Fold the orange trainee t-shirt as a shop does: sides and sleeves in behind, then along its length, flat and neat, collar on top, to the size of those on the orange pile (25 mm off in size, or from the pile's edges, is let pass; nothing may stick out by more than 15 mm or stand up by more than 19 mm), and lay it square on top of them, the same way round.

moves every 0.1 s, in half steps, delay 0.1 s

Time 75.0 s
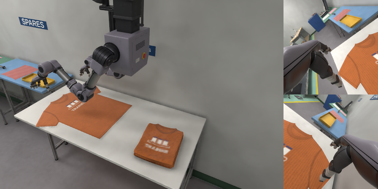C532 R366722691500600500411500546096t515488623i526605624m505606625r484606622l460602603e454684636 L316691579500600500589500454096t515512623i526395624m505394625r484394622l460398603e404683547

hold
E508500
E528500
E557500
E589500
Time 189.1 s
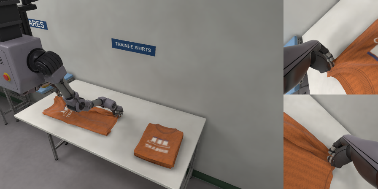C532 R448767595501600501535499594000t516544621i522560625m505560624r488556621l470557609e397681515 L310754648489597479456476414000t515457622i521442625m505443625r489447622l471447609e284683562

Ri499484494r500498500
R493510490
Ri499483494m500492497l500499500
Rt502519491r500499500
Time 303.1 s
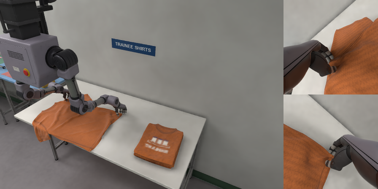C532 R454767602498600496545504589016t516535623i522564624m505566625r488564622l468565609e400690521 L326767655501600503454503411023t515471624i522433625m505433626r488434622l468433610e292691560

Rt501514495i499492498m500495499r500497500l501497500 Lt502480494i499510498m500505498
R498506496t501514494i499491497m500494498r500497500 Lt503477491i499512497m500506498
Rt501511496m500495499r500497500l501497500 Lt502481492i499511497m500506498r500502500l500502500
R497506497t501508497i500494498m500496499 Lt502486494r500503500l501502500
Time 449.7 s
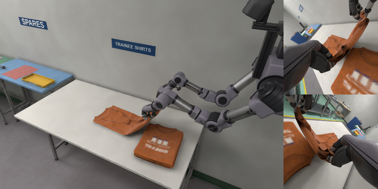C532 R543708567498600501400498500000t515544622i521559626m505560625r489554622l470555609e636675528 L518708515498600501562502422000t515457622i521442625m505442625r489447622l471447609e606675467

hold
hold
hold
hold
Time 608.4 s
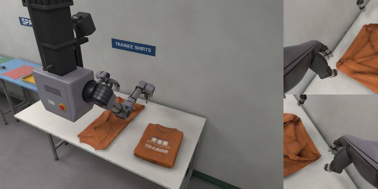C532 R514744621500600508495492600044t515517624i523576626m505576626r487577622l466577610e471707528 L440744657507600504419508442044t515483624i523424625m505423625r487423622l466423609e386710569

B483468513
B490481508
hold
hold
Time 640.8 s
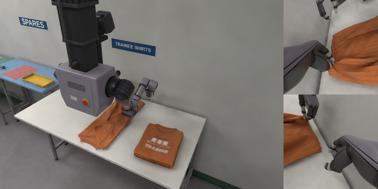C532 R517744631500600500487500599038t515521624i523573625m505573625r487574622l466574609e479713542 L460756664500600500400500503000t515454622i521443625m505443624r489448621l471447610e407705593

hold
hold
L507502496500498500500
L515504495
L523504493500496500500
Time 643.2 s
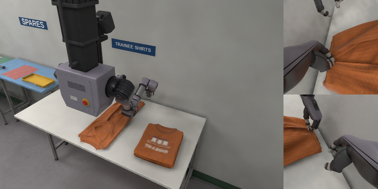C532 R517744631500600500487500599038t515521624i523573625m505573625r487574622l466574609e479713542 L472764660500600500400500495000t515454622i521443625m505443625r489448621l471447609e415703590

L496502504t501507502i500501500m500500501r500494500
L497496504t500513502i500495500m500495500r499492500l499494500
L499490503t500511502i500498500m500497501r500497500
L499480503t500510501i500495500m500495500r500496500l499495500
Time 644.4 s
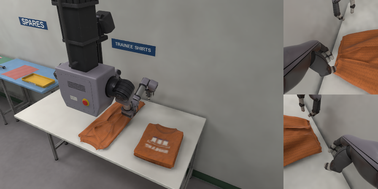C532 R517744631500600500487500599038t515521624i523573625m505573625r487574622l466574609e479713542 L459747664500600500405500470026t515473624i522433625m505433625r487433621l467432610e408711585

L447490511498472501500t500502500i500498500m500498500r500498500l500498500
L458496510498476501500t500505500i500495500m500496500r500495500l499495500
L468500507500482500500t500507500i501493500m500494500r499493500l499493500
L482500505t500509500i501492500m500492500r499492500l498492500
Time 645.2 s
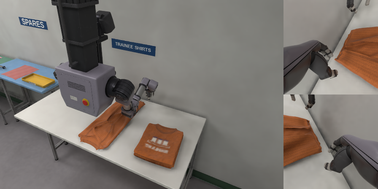C532 R517744631500600500487500599038t515521624i523573625m505573625r487574622l466574609e479713542 L449745666500600500412500453047t515484624i523422625m505422625r486422621l465421610e402714583

B493507499
B484518499
B476528498
B475530498
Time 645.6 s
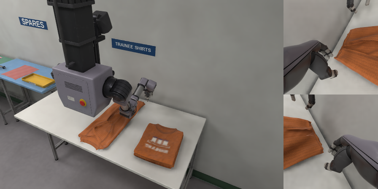C532 R509744628500600500488500599038t515521624i523573625m505573625r487574622l466574609e471713540 L441745664500600500412500453048t515485624i523422625m505422625r486422621l465421610e393714580

L496500500 B480523498
B490511499
hold
hold
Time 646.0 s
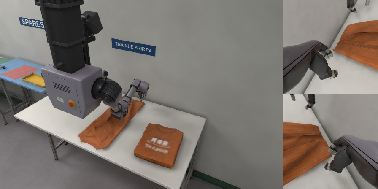C532 R501744626500600500488500599038t515521624i523573625m505573625r487574622l466574609e462713537 L432745661500600500412500453048t515485624i523422625m505422625r486422621l465421610e385714578

hold
hold
hold
hold
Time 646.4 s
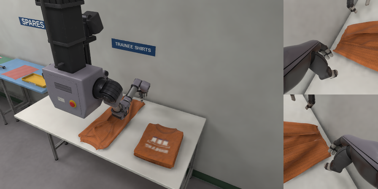C532 R501744626500600500488500599038t515521624i523573625m505573625r487574622l466574609e463713537 L433745662500600500412500453048t515485624i523422625m505422625r486422621l465421610e386714579

R501508515500502500500 L524508503500498500500
R499516530498504501500t500499500i500501500m500501500r500501500l500501500 L546514506498496501500
R503518537497506499500t500498500m500502500 L557516507499494503500
R504518538t500499500m500501500 L558516508501494502500
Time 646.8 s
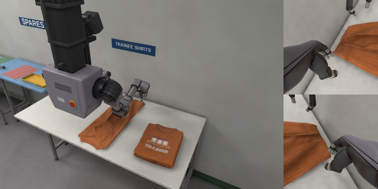C532 R502747631500600499491501600039t515520624i523574625m505574625r487574622l466575609e464710541 L441748663499600499413499451048t515485624i523422625m505422625r486422621l465421610e392712579

R500520536500504500500t500498500i500502500m500502500r500502500l500502500 L555518506501494502500
R499520534500506500500r500501500l500501500 L553518507500494500500
R502518535499506498500t500497500i500503500m500503500r500503500l499502500 L556516508500494500500
R502518535499506498500t500499500i500501500m500501500r500501500l500501500 L556516508501494502500
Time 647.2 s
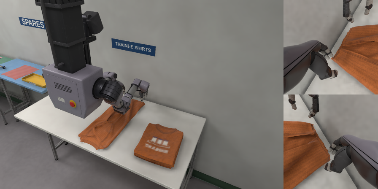C532 R502751639500600498494502600043t515518624i523576625m505576625r487576622l466576609e466706546 L453752664499600498415498447048t515485624i523422625m505422625r486422621l465421610e400706581

R500518536500504500500t500497500i500502500m500502500r500503500l499503500 L556516508501494502500
R500518531500504500500 L550516506500494500500
R501510520 L530510502500496500500
R499504507500502500500i500501500m500501500
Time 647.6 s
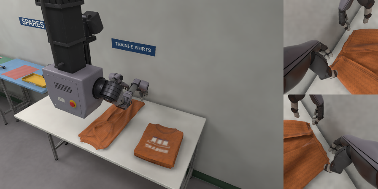C532 R502755645500600497497503600047t515515624i523578625m505578625r486579622l465579609e468701551 L463755665498600498417497444048t515485624i523422625m505422625r486422621l465421610e406700583

hold
hold
R499508507502498499500 L508510503500502500500
R497518515 L514520506502504499500
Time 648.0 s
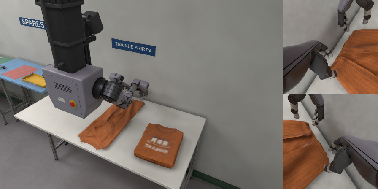C532 R502756646500600497497503600048t515515624i523578625m505578625r486579622l465579609e468700552 L463756665498600498417497444048t515485624i523422625m505422625r486422621l465421610e406700584

R496522518502498499500 L514522506501504497500
R496522513502498499500 L510522506501502497500
R497522508502498499500 L506522504
R498520505 L505520502
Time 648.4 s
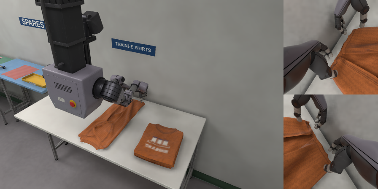C532 R501761649501600498495502600048t515515624i523578625m505578625r486579622l465579609e470697554 L466761666499600499416498446048t515485624i523422625m505422625r486422621l465421610e407697587

R499520503 L505520502
R499520503 L501520502
R500512500 L500512500
hold
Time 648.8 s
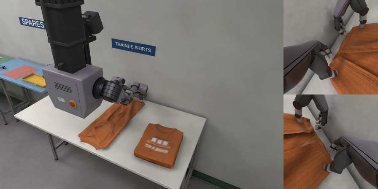C532 R501764649501600499495501600048t515515624i523578625m505578625r486579622l465579609e471695555 L466764667499600499416498446048t515485624i523422625m505422625r486422621l465421610e407695588

hold
hold
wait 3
L503500501
hold
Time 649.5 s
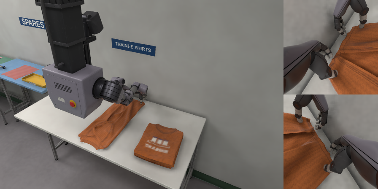C532 R501764649501600499495501600048t515515624i523578625m505578625r486579622l465579609e471696555 L466764667499600499416498446048t515485624i523422625m505422625r486422621l465421610e408695588

R501500502
hold
R500500500
R500502500 L500502500
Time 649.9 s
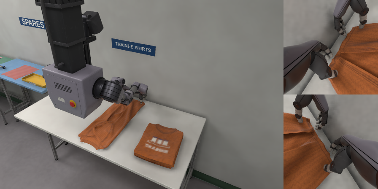C532 R501764649501600499495501600048t515515624i523578625m505578625r486579622l465579609e471695555 L467764667499600499416499446048t515485624i523422625m505422625r486422621l465421610e408695588

R500508500 L500508500
R500510500 L498512501
R500508500 L498514501
R500506500 L500514500
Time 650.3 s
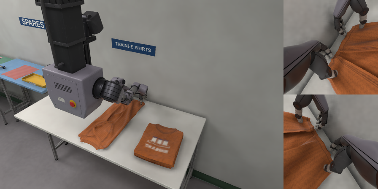C532 R501766649501600499495501600048t515515624i523578625m505578625r486579622l465579609e471695556 L467766667499600499416498446048t515485624i523422625m505422625r486422621l465421610e408694589

R500506500 L500512500
R500506500 L499512498
L498510496
R499502498 L497508495t500497501
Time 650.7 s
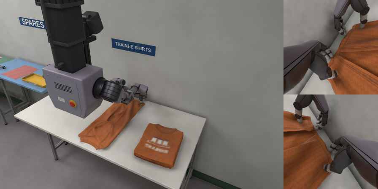C532 R501767649501600499495501600048t515515624i523578625m505578625r486579622l465579609e472694556 L467767667498600499416498446050t515487624i523422625m505422625r486422621l465421610e408692590

R499502498
R499504498 L498506496t500497501
R499504498 Lt500497500
R499504498 L498508496t500497500
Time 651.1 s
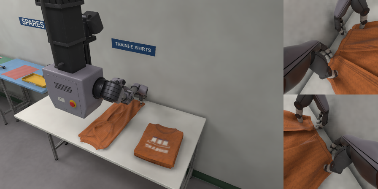C532 R501767649501600499495501600049t515515624i523578625m505578625r486579622l465579609e472694556 L467767667498600499416498446049t515486625i523422625m505422625r486422621l465421610e408693590

R499506498
Lt500496500
hold
Rt500501500
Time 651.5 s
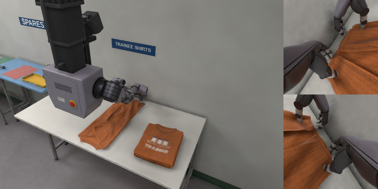C532 R501767650501600499495501600049t515514624i523578625m505578625r486579622l465579609e472693557 L467767667498600499416498446048t515485625i523422625m505422625r486422621l465421610e408693590

hold
Rt501502500
R499498498 Lt500496499
R498490496501500502500
R496480497 Lt499495499
R494478501501500502500
R491482505t499499500
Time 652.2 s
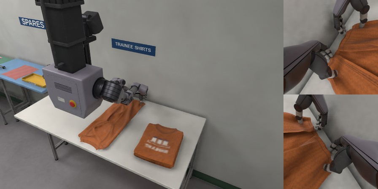C532 R500764649500600499495501600048t516516624i523578625m505578625r486579622l465579609e470696555 L467767667498600499416498446047t515484624i523422625m505422625r486422621l465421610e408693590

R489492505 Lt500497500
R487502505
R491512505
R496518502 Lt501498500
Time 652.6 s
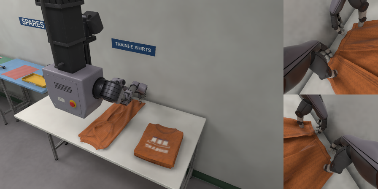C532 R498763650500600499495501600048t515515624i523578625m505578625r486579622l465579609e469695556 L467767667498600499416498446046t514483624i523422625m505422625r486422621l465421610e408693590

R502512499
hold
Lt501499501
hold
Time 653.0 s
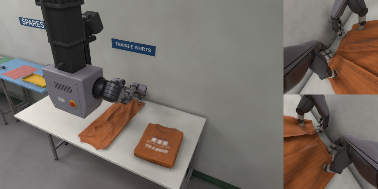C532 R498765651500600499495501600048t515515624i523578625m505578625r486579622l465579609e470694556 L467767667498600499416498446047t515484624i523422625m505422625r486422621l465421610e408693590

R499502498
R499506498
R499510498
R500508500 Lt501499500
hold
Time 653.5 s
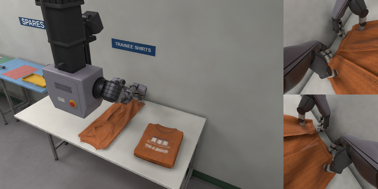C532 R498767650500600499495501600048t515515624i523578625m505578625r486579622l465579609e470693557 L467767667498600499416498446047t515484625i523422625m505422625r486422621l465421610e408693590

R499504498
R499506498
Lt501500500
Rt501501500
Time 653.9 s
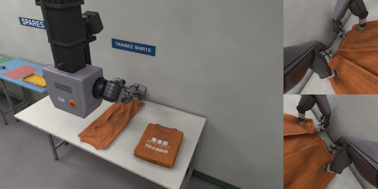C532 R498767651500600499495501600049t515515624i523578625m505578625r486579622l465579609e471693557 L467767667498600499416498446047t515484625i523422625m505422625r486422621l465421610e408693590

R498506496
hold
hold
R498506496
Rt501502500
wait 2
Rt500503500i500498500m500498500r500498500l500498500 Lt500498500i500502500m500502500r500502500l500501500
Rt500506500i500497500r500495500l501495500 Lt500496499m500501500r500505500l501504500
Rt501515498i499493499m500496499r501494500l501494500 Lt500489499i500505500m500502500r500505500l501506500
Rt502523495i499489498m500494498r500495500l501495500 Lt500498500i500501500m500501500r500501500l500501500
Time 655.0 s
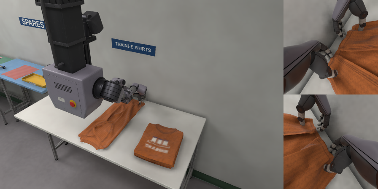C532 R498767651500600499495501600042t515519624i523575625m505576625r487575622l466575609e471693557 L467767667498600499416498446044t515483624i523424625m505423625r487426621l466425610e408693590

R499508498t501518497m500494499r500495500l501496500 Lt501492500i500503500m500502500r500502500l500502500
Rt500507499i500495500r500495500l501495500 Lt501489498i500505499m500504499r500504500l501504500
Rt499498502i500499501m500497501r501494500l501495500 Lt501492499i500504500m500503500
Rt499495502l501495500 Lt500496499r500504500l501504500
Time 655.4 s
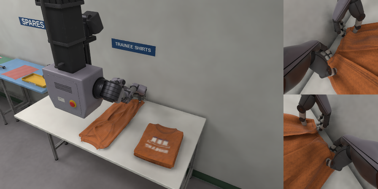C532 R498768651500600499495501600019t516534622i522566624m505570624r487568622l467569609e471693557 L467767667498600499416498446032t515475623i523429625m505427625r487429621l467429610e408693590

Rt499495502r500497500 Lm500501500
Rt499493501i500503500m500501500r500501500l500501500 Lt500501501i500499500r500500501l500500499
Rt499489502i501506501m500503501r499506500l499506500 Lt500504501i500498500m500499500r500496500l499497500
Rt499488502i501507501m500505501r499508500l498508500 Lt500505501i500497500r500495500l499495500
Rt500489502 Lt500505501
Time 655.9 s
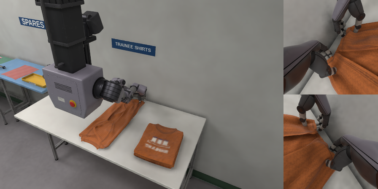C532 R498767651500600499495501600028t515528623i523570625m505571625r487569622l467570609e471693558 L467767667499600499416498446034t515476624i523428625m505427625r487429622l467429609e408693590

Rt500490501m500503500 Lt500505501
Rt500491501 L497510495t500505501r500499500l500499500
Rt500492501r500501500 Lt500505500
Rt500498501i500499500m500499500r500498500l500498500 Lt500501500i500501500m500501500r500502500l500501500
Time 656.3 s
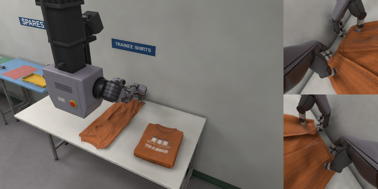C532 R498767651500600499495501600039t515520624i523574626m505574625r487574622l466574609e471692558 L467767667499600499416499446037t515479624i523426625m505426625r487426622l466426609e408692590

Rt500506499i500497499m500498499r500494500l501495500 Lt500496500r500505500l501504500
Rt501513498i500494499m500497499l501494500 L495508494t501488498i500505499m500502499l501505500
Rt501518496i499492498m500496499 Lt502481496i499509498m500504499
Rt502518495i499492498m500496499 Lt502475493i499512498m500506499r500502500
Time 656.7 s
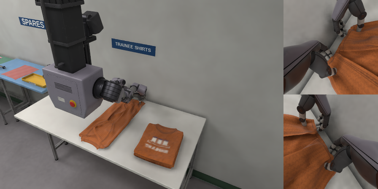C532 R498767651500600499495501600031t515526624i523570625m505572625r487569622l467569609e471692558 L467767667499600499416498446030t515474623i523429625m505428624r487430622l467430609e408693590

Rt502519494i499490498m500494499r500498500l500498500 Lt502478493i499511498m500507499r500503500l500502500
Rt501514495i499491498m500494499r500497500l501497500 Lt501485495i499509498m500507499r500504500l501504500
Rt501509498r500497500 L499506498t500495499i500505499r500505500l501505500
Rt500502500i500496499m500497500r500496500l501496500 Lt500502502i500503500m500503501r500505500l501505500
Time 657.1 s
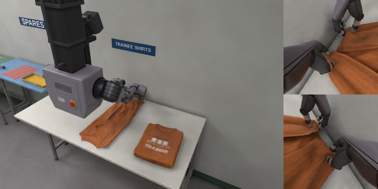C532 R498768651500600499495501600005t516544619i522561623m505566623r488566622l468567609e471693557 L467768667499600499416499446002t517454618i522438623m505435623r488434622l468433609e408693590

R499504498t500498502i500498501m500499501r500496500 L498506496t499505503i500501501m500501501l501504500
Rt499495503i500500501r500496500l501497500 Lt499507503i500500501r500504500l501503500
R498506496t499494503i500501501 Lt499507503i500499501r500503500l501503500
Rt500494502r500498500l500498500 Lm500500501
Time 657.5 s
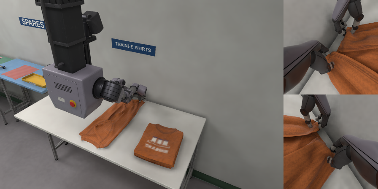C532 R498768651500600499495500600007t516541621i522560624m505564624r488561622l469562609e471693557 L467767667499600499416499446005t516459621i522440624m505437624r488440622l469439609e408693590

Rt499493502i500503501m500501501r500501500l500500501 Lt499508503i500498501m500499501r500499500l500499500
Rt499490503i500504501m500502501r500503500l499503500 Lt499511503i500496501m500498501r500496500l499496500
Rt499489503i500505501r500505500l499505500 Lt499512503i500495501m500497501r499494500l499494500
Rt499489503i500505501m500502501 Lt499513503
R498508492t499488503 Lt499512502i500496500
